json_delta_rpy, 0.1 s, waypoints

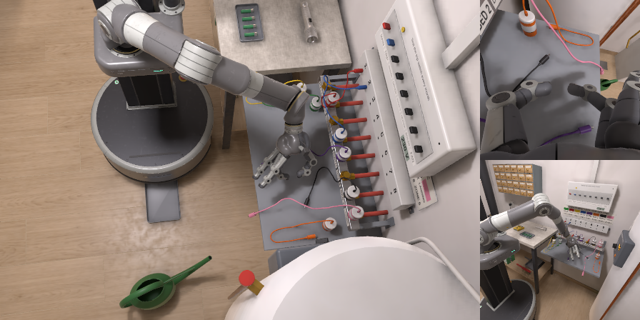R 543 518 64, 72 0 -70, 11 -99 12, 26, tips 0 -26 158, 30 123 159, 0 24 160, -30 125 157. Base. Camera 955 191 1597, -30 9 -95, 11 99 6

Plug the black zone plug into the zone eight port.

{"arm": {"position": {"x": -3.1, "y": -1.4, "z": -10.1}, "rotation": {"roll": 0.0, "pitch": 0.2, "yaw": -0.6}, "thumb": {"thumb_x": 0.0, "thumb_y": 0.2, "thumb_z": -0.1}, "index": {"index_x": 0.0, "index_y": 2.5, "index_z": -2.4}, "middle": {"middle_x": 0.0, "middle_y": 0.5, "middle_z": 0.2}, "ring": {"ring_x": 0.0, "ring_y": -0.5, "ring_z": 0.7}}}
